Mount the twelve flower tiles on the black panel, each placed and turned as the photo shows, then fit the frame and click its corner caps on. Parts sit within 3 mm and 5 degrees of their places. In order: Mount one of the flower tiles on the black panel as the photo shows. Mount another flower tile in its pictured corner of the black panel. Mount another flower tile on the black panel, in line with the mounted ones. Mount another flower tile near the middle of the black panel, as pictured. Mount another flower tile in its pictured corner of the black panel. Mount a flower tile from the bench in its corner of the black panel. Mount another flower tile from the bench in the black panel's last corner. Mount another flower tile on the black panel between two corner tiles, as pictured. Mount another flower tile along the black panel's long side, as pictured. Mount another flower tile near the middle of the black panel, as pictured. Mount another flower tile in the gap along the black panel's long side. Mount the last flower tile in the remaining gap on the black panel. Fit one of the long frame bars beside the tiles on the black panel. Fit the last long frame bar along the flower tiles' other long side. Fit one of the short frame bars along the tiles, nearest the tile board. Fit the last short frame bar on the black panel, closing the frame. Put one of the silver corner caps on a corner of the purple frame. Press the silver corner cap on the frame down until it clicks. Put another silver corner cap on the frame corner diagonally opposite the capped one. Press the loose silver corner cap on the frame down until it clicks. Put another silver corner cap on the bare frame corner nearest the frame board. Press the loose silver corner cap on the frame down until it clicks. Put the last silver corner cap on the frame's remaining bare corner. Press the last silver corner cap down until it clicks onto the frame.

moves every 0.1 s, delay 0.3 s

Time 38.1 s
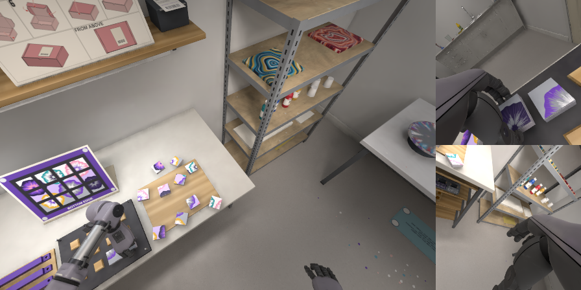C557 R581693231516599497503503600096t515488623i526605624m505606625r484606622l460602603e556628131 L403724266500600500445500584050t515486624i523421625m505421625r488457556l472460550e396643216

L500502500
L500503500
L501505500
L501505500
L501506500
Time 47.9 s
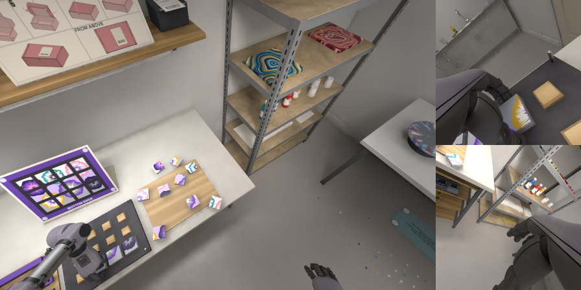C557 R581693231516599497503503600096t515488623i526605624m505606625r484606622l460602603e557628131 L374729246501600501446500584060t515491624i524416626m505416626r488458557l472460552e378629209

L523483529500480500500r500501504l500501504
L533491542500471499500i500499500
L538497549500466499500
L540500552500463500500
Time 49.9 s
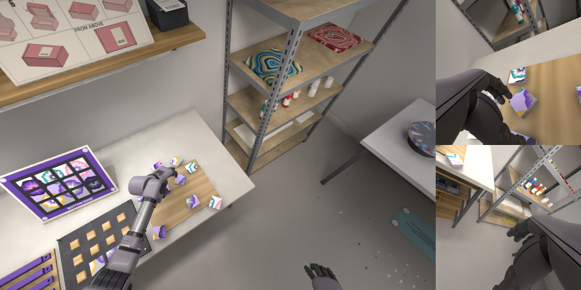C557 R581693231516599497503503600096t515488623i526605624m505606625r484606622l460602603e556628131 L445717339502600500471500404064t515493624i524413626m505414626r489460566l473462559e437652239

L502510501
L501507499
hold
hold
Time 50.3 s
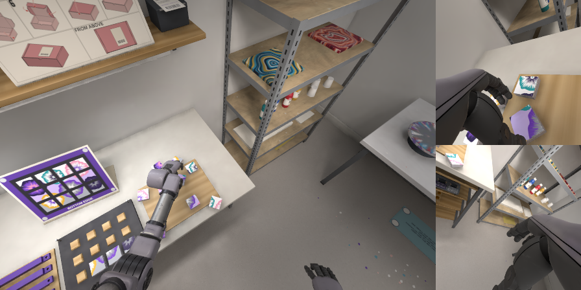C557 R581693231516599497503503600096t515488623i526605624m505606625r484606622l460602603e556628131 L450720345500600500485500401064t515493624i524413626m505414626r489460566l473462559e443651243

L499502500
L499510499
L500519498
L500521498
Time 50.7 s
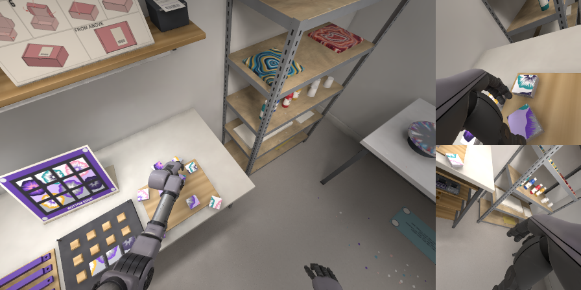C557 R581693231516599497503503600096t515488623i526605624m505606625r484606622l460602603e556628131 L450722344500600500485500401064t515493624i524413626m505414626r489460566l473462559e443651243

L500518500t500498500i500501500m500502500
L500513501t500495500i500504500m500505500
L500508500i499508500
L500504500t500495500i500505500m500505500
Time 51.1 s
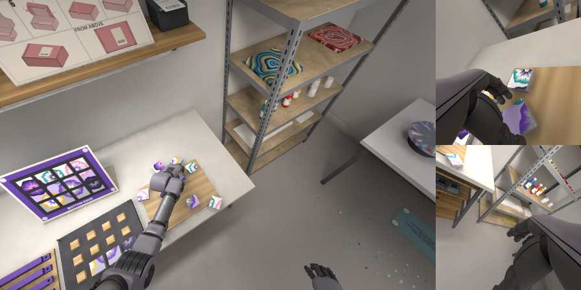C557 R581693231516599497503503600096t515488623i526605624m505606625r484606622l460602603e556628131 L450729344500600500484500401064t515493624i524413626m505414626r489460566l473462559e444650246

Lt500496500i500504500m500505500
L500500500t500496500i500504500
Lt500494499m500503499
Lt501481498i499509499m500508498r500500498l500500498
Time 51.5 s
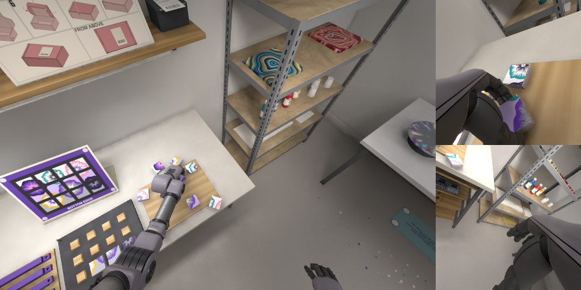C557 R581693231516599497503503600096t515488623i526605624m505606625r484606622l460602603e556628131 L450732344500600500484500401054t515488624i524420626m505419626r489460566l473462559e444649247

Lt502469494i499514498m500514496r500500497
L500499500t502472494m500513496l500500497
L500493500i499515497m500515496r500500497
L499485500t502477496i499514498m500513497r500500497l500500498
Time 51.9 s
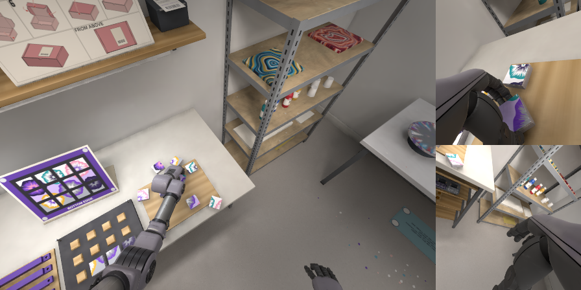C557 R581693231516599497503503600096t515488623i526605624m505606625r484606622l460602603e556628131 L450732344500600500484500401050t515486624i523421626m505421625r489460564l473462558e444649247

L497475498t502480497i499512498m500511498l500500498
L493470493500499500500t502482497i499510498m500510498r500500497l500500498
L484474483500496500500t502484498i499508499m500508499l500500498
L473482473500493500500t502486498i499507499r500499497l500499498
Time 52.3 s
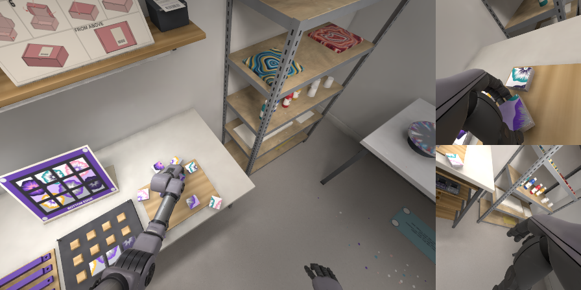C557 R581693231516599497503503600096t515488623i526605624m505606625r484606622l460602603e557628131 L449726344500600500485500401049t515486624i523422626m505422625r489460560l473462556e443651244

L461490463500491500500t501487499m500507499l500499498
L455497458500489500500l500499498
L453500455499488500500r500499499l500499498
L454501456499489500500t501484498m500507498
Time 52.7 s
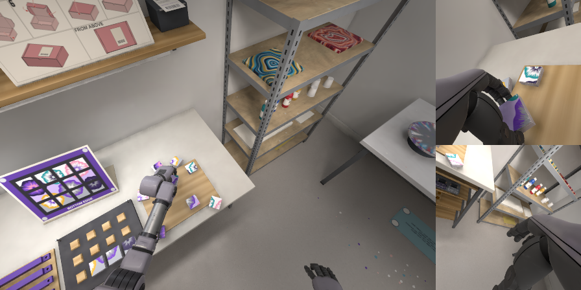C557 R581693231516599497503503600096t515488623i526605624m505606625r484606622l460602603e557628131 L439717333500600501493501400050t515487624i523422625m505422626r488459557l473461553e434654229

L453501456500489500500t501483498i499508499m500508498r500499499l500499499
L452501454500488500500r500499499
L453500455500488500500
L453500455500489500500
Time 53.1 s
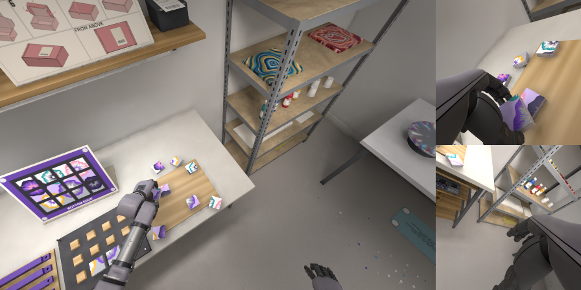C557 R581693231516599497503503600096t515488623i526605624m505606625r484606622l460602603e557628131 L418717314500600500511500401050t515487624i523422625m505422625r488458556l472460551e417652210

L453501455500489500500
L453501456500488500500
L453500455500488500500
L454500455500489500500
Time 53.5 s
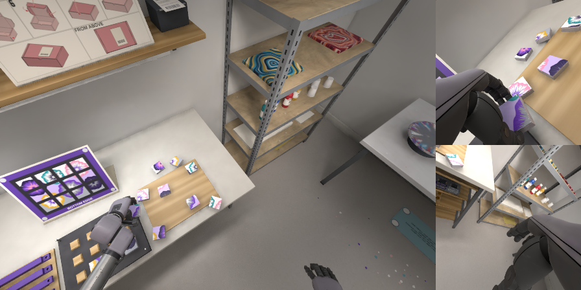C557 R581693231515599497503503600096t515488623i526605624m505606625r484606622l460602603e557628131 L399717295500600500527500404050t515487625i523422625m505422625r488457556l472460551e399642195

L453500455500488500500
L453501455500488500500
L461502463500490500500
L469505470500492500500
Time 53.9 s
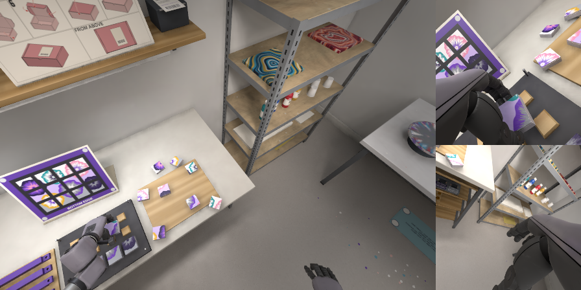C557 R581693231516599497503503600096t515488623i526605624m505606625r484606622l460602603e557628131 L378717276500600500543500410050t515487625i523422625m505422625r488457556l472460551e382625185

L480511481500494500500
L490516490
L497516497
L499511499
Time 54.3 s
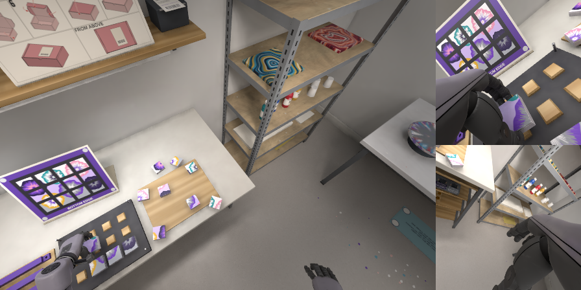C557 R581693231516599497503503600096t515488623i526605624m505606625r484606622l460602603e557628131 L365719263500600500553500415050t515487625i523422625m505422625r488457556l472460551e375615183

L500506500
hold
hold
hold
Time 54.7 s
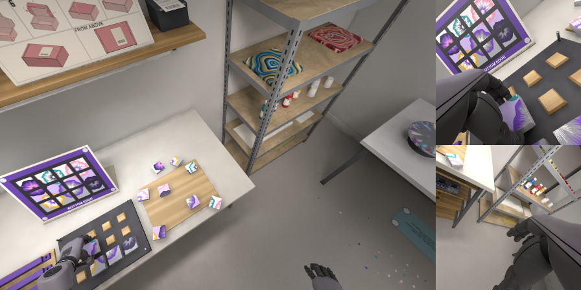C557 R581693231516599497503503600096t515488623i526605624m505606625r484606622l460602603e556628131 L364724262500600500554500416050t515487625i523422625m505422625r488457556l472460551e379620183

L500501500
L499503500499499500500
L499504500
L500505500
L500506500
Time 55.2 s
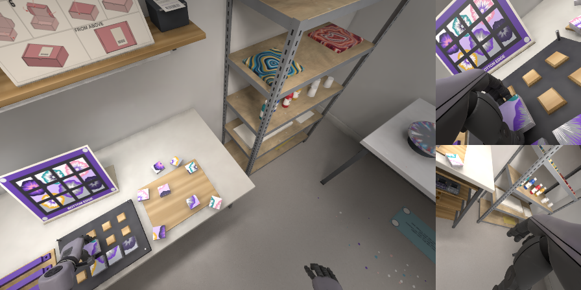C557 R581693231516599497503503600096t515488623i526605624m505606625r484606622l460602603e556628131 L364725262500600500555500416050t515487625i523422625m505422625r488457556l472460551e379621183

L500506499
L501505499
L501505500
L500504501t501491499i500504500m500504499
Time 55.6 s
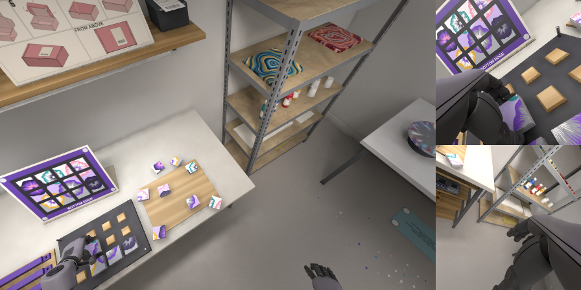C557 R581693231516599497503503600096t515488623i526605624m505606625r484606622l460602603e556628131 L364727262500600499555500416050t515487625i523422625m505422625r488457556l472460551e381623183

L499503501t500499500i500501500m500501500
Lt500501500i500499500m500499500
hold
Lt500501500i500498500m500498500
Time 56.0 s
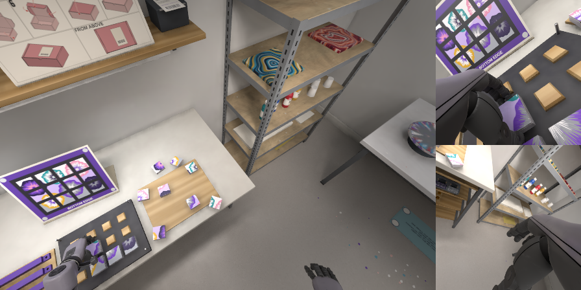C557 R581693231516599497503503600096t515488623i526605624m505606625r484606622l460602603e556628131 L364729262500600499555500416051t515488624i523422626m505422625r488457556l472460551e383625184

hold
Lt500501500i500498500m500498500
Lt500501500
L500496499
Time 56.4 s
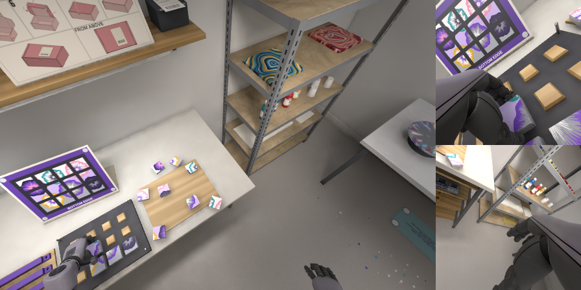C557 R581693231516599497503503600096t515488623i526605624m505606625r484606622l460602603e556628131 L364729262500600499555500416054t515489625i523420625m505420626r488457556l472460551e383625184

L500490499
L501482502t500505500i500496500m500496500r500500501l500500501
L503474507500501500500t500506500i500495500m500495500r500501505l500501504
L510475515500502500500t500503500l501502505
L518483527500504500500r500501505l501502506
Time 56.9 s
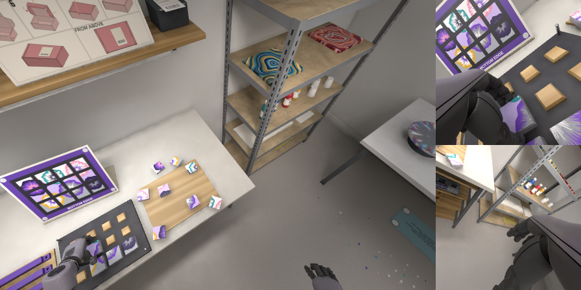C557 R581693231516599497503503600096t515488623i526605624m505606625r484606622l460602603e557628131 L364726262500600499555500416056t515490625i524419625m505419626r488457556l472460551e380621183

L526492538500506500500t500499500r500501505
L531497547500507500500r500501505l500500503
L534499552500508500500t500499500r500501504l500500502
L535500553500508500500
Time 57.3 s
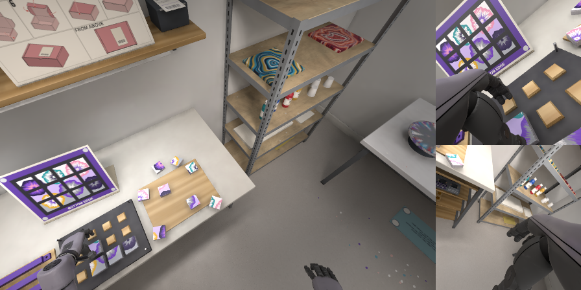C557 R581693231516599497503503600096t515488623i526605624m505606625r484606622l460602603e557628131 L369718270500600499551500414065t515494625i524414625m505414625r488459561l473462557e378621186

L534500552500508500500
L534500551500508500500
L533499550500508501500
L534500551501508501500
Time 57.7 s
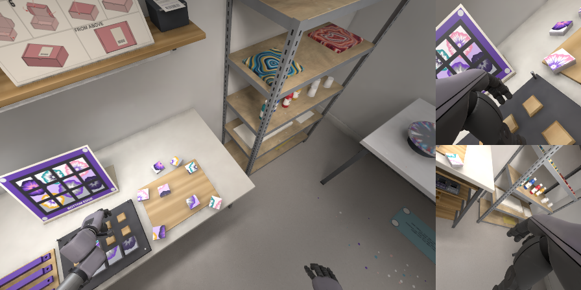C557 R581693231516599497503503600096t515488623i526605624m505606625r484606622l460602603e556628131 L383717291500600499541499409064t515493625i524414625m505414625r489460566l473462559e391637197

L531500548501508500500
L526500540500507500500
L517502528500504500500
L510507515500502500500
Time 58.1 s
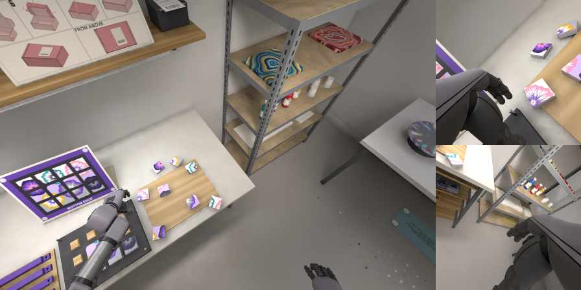C557 R581693231516599497503503600096t515488623i526605624m505606625r484606622l460602603e556628131 L398717313500600500530500405064t515493625i524414625m505414625r489460566l473462559e406648213

L504510504
L501510501
L500507500
hold
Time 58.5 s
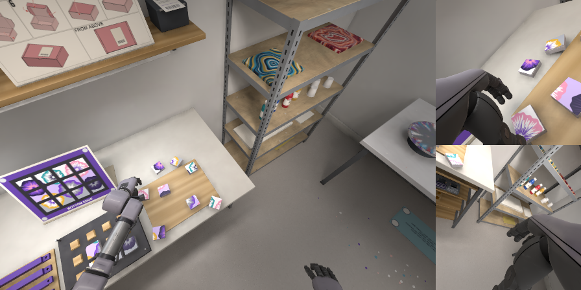C557 R581693231516599497503503600096t515488623i526605624m505606625r484606622l460602603e556628131 L404719323500600500525500403064t515493625i524414625m505414625r489460566l473462559e412651221

hold
hold
L500510500
L499519499500501500500
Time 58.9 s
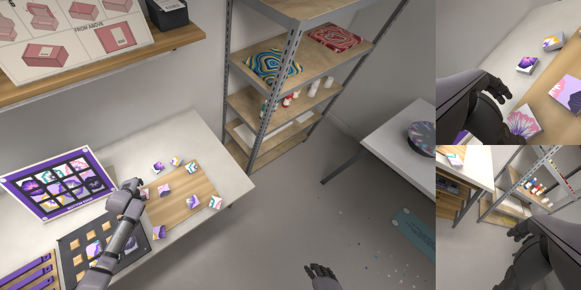C557 R581693231516599497503503600096t515488623i526605624m505606625r484606622l460602603e556628131 L404722323500600500525500403064t515493625i524414625m505414625r489460566l473462559e413651222

L500521499
L500518499t500499500i500502500m500502500
L500513500t500495500i500505500m500505500
L500508500t500492500
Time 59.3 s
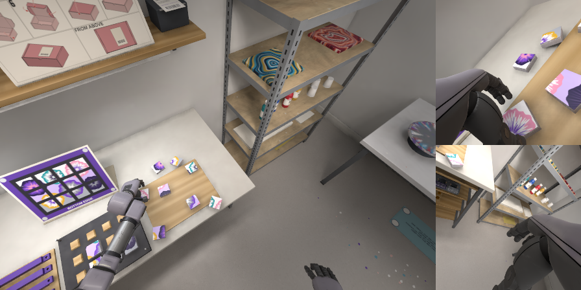C557 R581693231516599497503503600096t515488623i526605624m505606625r484606622l460602603e556628131 L404728323500600500524500403064t515493625i524414625m505414625r489460566l473462559e415651223

L500504500t500496500i500505500m500505500
Lt500496500i500505500m500505500
L500500500t500501500i500501500m500501500
Lt501487499i500505500m500505499r500500499l500500499
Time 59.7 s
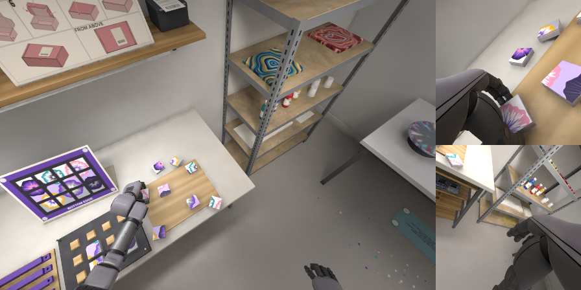C557 R581693231516599497503503600096t515488623i526605624m505606625r484606622l460602603e556628131 L404732323500600500524500403054t515488625i524419625m505419626r489460566l473462559e417652225

Lt502473495i499510499m500510497r500500497l500500497
Lt503465491i499516497m500515495
L500499500t502472493i499514497m500514496r500500497
L500493500t502474494i499516497m500515496r500500497l500500498
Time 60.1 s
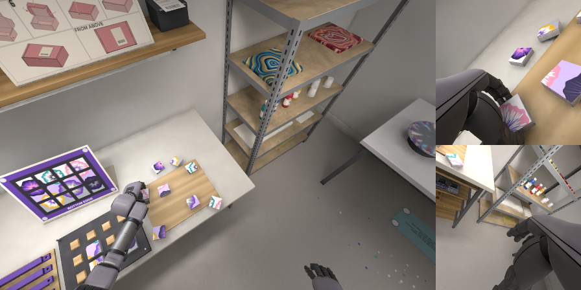C557 R581693231516599497503503600096t515488623i526605624m505606625r484606622l460602603e556628131 L404732323500600500524500403050t515486625i523420626m505420625r489460565l473462558e417652225

L499485500t502477495i499514498m500514497l500500498
L497475497500499500500t502479497i499511499m500511498r500500497l500500498
L494469492500497500500t502482497i499510499m500510498r500499497l500499498
L486473481500494500500t501484498i499508499m500508498l500499498
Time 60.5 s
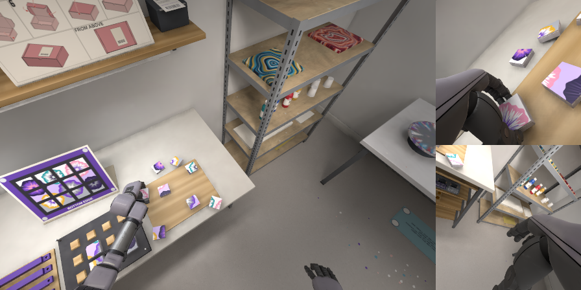C557 R581693231516599497503503600096t515488623i526605624m505606625r484606622l460602603e557628131 L404729323500600500524500403049t515485624i523421625m505421625r489460561l473462555e416651224

L478482470500490500500t501486498i499507499r500499497l500499498
L470491459500486500500m500507499r500499498l500499498
L466498453500484500500
L469502457500486500500t502483498i499508499m500508499r500499499
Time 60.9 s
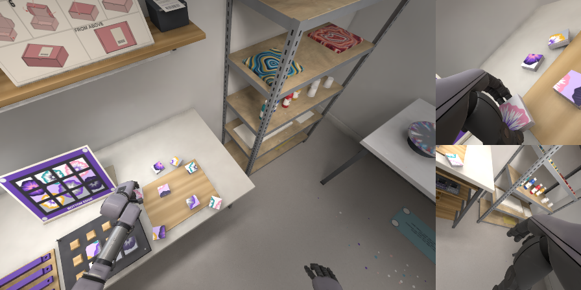C557 R581693231516599497503503600096t515488623i526605624m505606625r484606622l460602603e557628131 L399718316500600500533500405050t515486624i523421625m505421625r488459558l473461553e407648213

L475505466500488500500r500499499l500499499
L484510479500492500500m500509498
L492516489
L498516496500499500500
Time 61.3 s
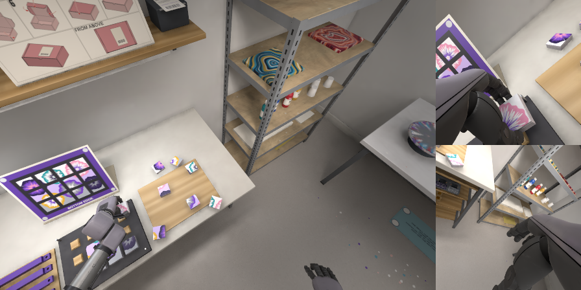C557 R581693231516599497503503600096t515488623i526605624m505606625r484606622l460602603e557628131 L386718298500600500552500414050t515486624i523421625m505421625r488457556l472460551e396641200

L500513499
hold
L500502500
hold
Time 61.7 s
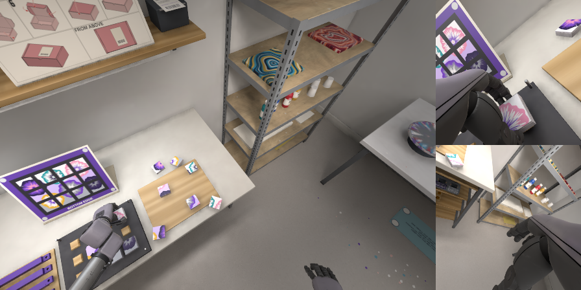C557 R581693231516599497503503600096t515488623i526605624m505606625r484606622l460602603e556628131 L384724295500600500554500416050t515486624i523421625m505421625r488457556l472460551e398642200

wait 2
L499501500499500500500
L499503500
L500505500
L501506500
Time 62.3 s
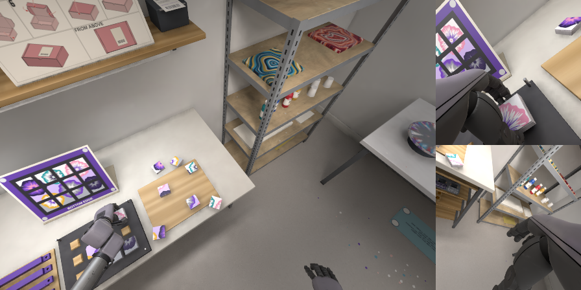C557 R581693231516599497503503600096t515488623i526605624m505606625r484606622l460602603e556628131 L384725295500600500554500416050t515486624i523421625m505421625r488457556l472460551e398643200

L501506500
L500506500500500501500
L499506500
L500506500t500486498i500507499m500507498
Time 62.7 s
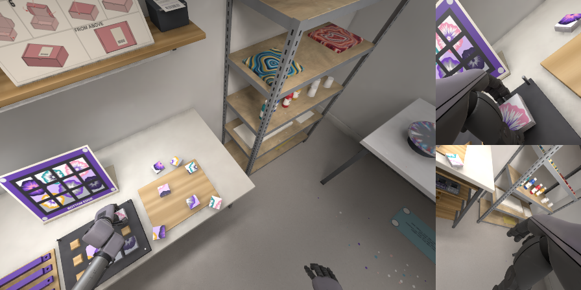C557 R581693231516599497503503600096t515488623i526605624m505606625r484606622l460602603e556628131 L384727295500600499554500416050t515486624i523421625m505421625r488457556l472460551e400644201

L500504500t500495500i500503500m500503500
Lt500501500i500499500m500499500
hold
Li500499500m500499500
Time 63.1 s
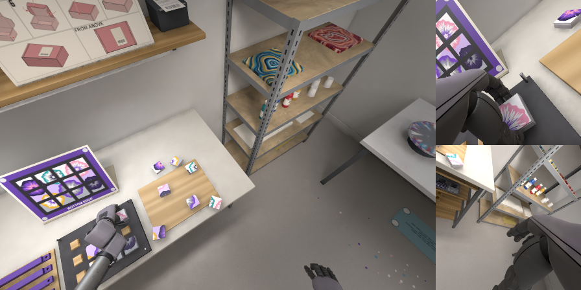C557 R581693231516599497503503600096t515488623i526605624m505606625r484606622l460602603e556628131 L384729295499600499554500416050t515486624i523421625m505421625r488457556l472460551e401645202

Lt500501500i500499500m500499500
Lt500502500i500497500m500497500
Lt500504500i500496500m500496500
Lt500503500i500497500m500497500r500501502l500501501
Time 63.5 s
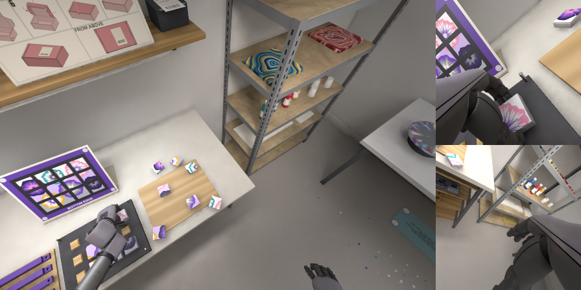C557 R581693231516599497503503600096t515488623i526605624m505606625r484606622l460602603e556628131 L384730295499600499554500416054t515488624i524419625m505419626r488457556l472460551e401645202

L500494500t500501500i500499500m500499500r500501505l500501504
L500486500t500501500i500499500m500499500r500503507l501503505
L502477503t500502500i500498500m500498500r500502507l501502506
L506473507r500501505
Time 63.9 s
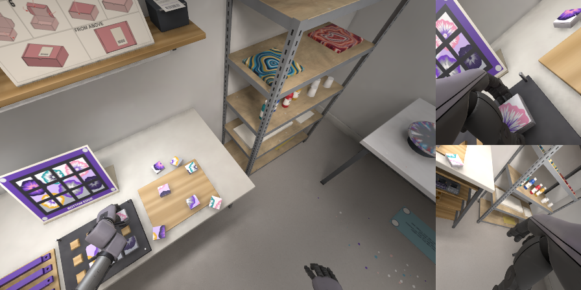C557 R581693231516599497503503600096t515488623i526605624m505606625r484606622l460602603e556628131 L384729295499600499554500416060t515491624i524416625m505416625r488458558l472461552e401644201

L516476519500498499500m500498500r500500503l500500503
L526484529500496499500i500499500r500500502l500500502
L534492539500495500500
L538498544500495500500
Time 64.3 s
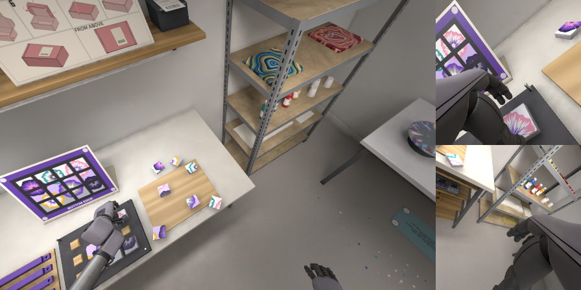C557 R581693231516599497503503600096t515488623i526605624m505606625r484606622l460602603e557628131 L387719299499600499555500417064t515493624i524414625m505414625r489460565l473463558e398643201

L541500547500494500500
L541500547500494500500
L539499544500495500500
L535499540500495500500
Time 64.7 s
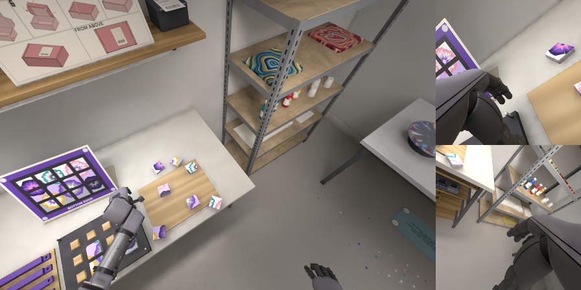C557 R581693231516599497503503600096t515488623i526605624m505606625r484606622l460602603e556628131 L402717316500600499562500421064t515493624i524414625m505413625r489460566l473463559e416652217

L526500530
L517500519501498500500
L507500508
hold
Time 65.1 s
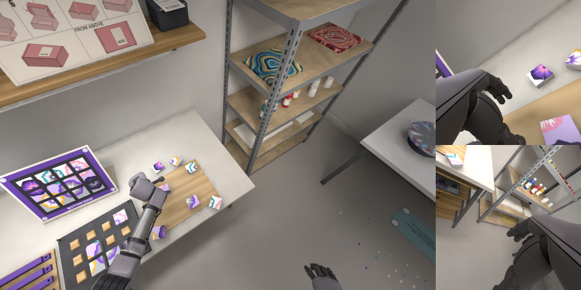C557 R581693231516599497503503600096t515488623i526605624m505606625r484606622l460602603e556628131 L417717333500600499567499426064t515493624i524414625m505413625r489460566l473463559e432653234

hold
hold
hold
hold
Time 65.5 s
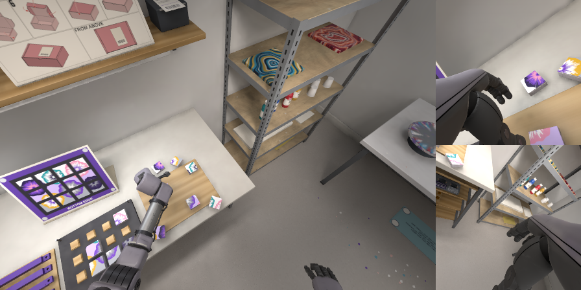C557 R581693231516599497503503600096t515488623i526605624m505606625r484606622l460602603e556628131 L419717335500600500568500426064t515493624i524414625m505413625r489460566l473463559e434653236

B503501500
B514505500
L500500501 B529510500
B542515500
B548516500
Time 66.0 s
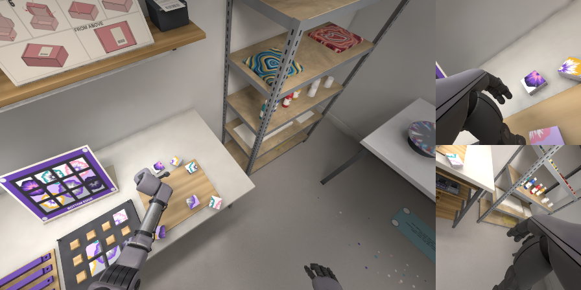C557 R581693232516599496503503600096t515488623i526605624m505606625r484606622l460602603e556628133 L419717336500600500568500426064t515493624i524414625m505413625r489460566l473463559e434653238

B547516500
B538513500
B523508500
hold
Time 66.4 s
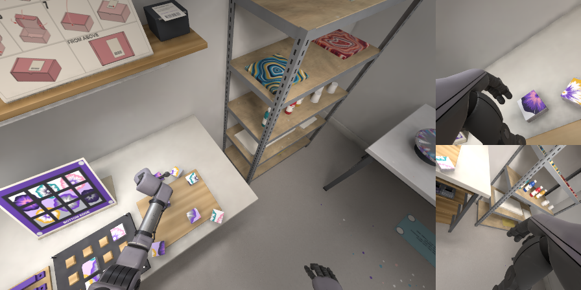C558 R578694232516599497502503600096t515488623i526605624m505606625r484606622l460602603e554629132 L415718336500600500568500426064t515493624i524414625m505413625r489460566l473463559e431654237

hold
hold
hold
hold
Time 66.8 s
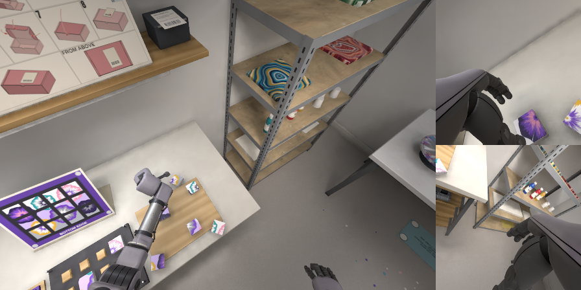C558 R582696230516599496503503600096t515488623i526605624m505606625r484606622l460602603e556632131 L420720335500600500567500426064t515493624i524414625m505413625r489460566l473463559e435656237

hold
L500512500
L501524500
L501529500
L500527501
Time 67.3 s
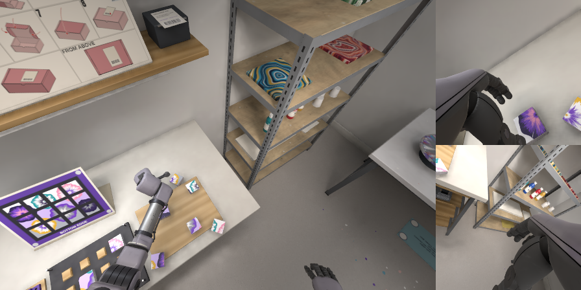C558 R582696231516599497503503600096t515488623i526605624m505606625r484606622l460602603e556631131 L420720336500600500567500426064t515493624i524414625m505413625r489460566l473463559e435656238

L500523501
L501518500t500498500i500502500m500502500
L501513500t500495500i499505500m500505500
L500509500m500505500
